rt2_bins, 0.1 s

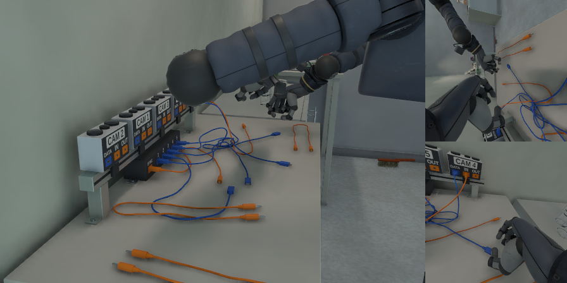R 442 -221 51, 12 32 -94, 97 -24 5, 11, tips 17 29 107, 18 65 108, 7 44 74, -10 40 66, -21 39 59. L 452 -19 152, 68 -12 -72, 21 98 4, 12, tips 18 -28 106, 17 -66 108, 6 -43 74, -10 -40 66, -21 -39 59. Base. Camera -99 980 397, 52 -79 -31, -83 -55 1

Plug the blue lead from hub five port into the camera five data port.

0 128 128 123 129 128 126 226 128 128 128 128 128 128 128 128 128 128 128 128 128 128 128 127 128 128 127 129 125 223 128 128 128 128 128 128 128 128 128 128 128 128 128 128 128 128 128 128
